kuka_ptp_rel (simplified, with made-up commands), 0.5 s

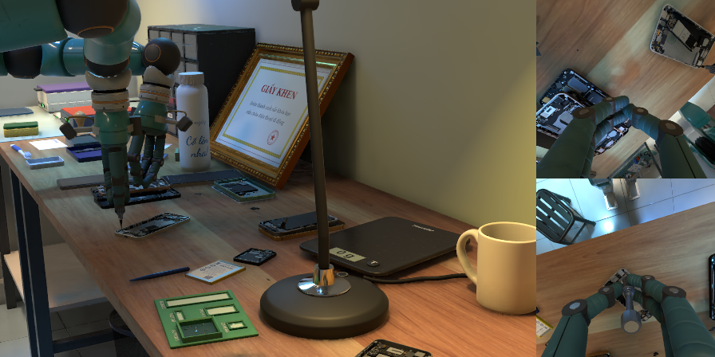R joints 120 54 -95 108 95 -72 1, 470 -81 65, 1 0 -100, 22 98 0, 4, tips 0 -11 145, 12 10 146, -12 11 146. L joints 100 38 -64 66 -84 96 -88, 552 70 52, -28 -13 -95, -70 -65 29, 0, tips 0 5 145, 12 -3 147, -12 -5 146. Torso joints 382. Base. Camera 172 -1256 391, 43 87 -25, 90 -45 -2

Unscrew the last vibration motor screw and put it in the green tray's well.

R: GRIP(0.0)
